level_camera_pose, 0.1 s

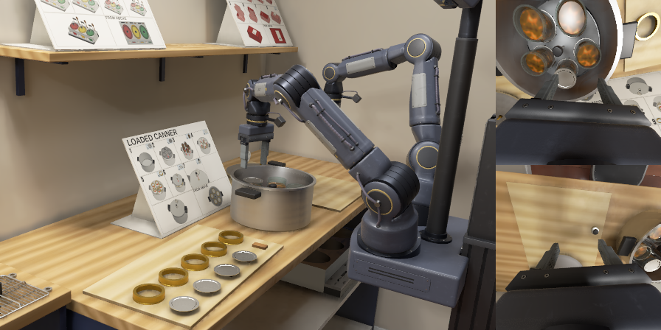R 312 382 1938, 0 100 0, -33 0 -94, 76. L 48 430 1680, -1 100 0, -71 0 -70, 76. Base. Camera 613, 2 25 97, 100 -7 0
R578595735500600500467500406076 L512607670499600500429500430076 B500500500

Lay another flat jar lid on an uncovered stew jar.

L511607656500600500427500431076
